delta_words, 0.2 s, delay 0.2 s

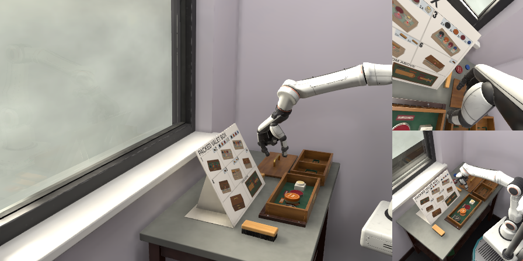R 347 554 1609, 29 96 -2, -66 21 72, 44, tips 21 21 176, 22 111 178, 9 62 105, -14 57 93, -31 56 84. Base. Camera 703, 0 27 96, 100 -1 0

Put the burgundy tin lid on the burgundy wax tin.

R left 56 down 15 away 79 tipnear 5 ccw 10 tipleft 6 close 1t500500500i499501500m500500500r499501500l500500500 B500500500
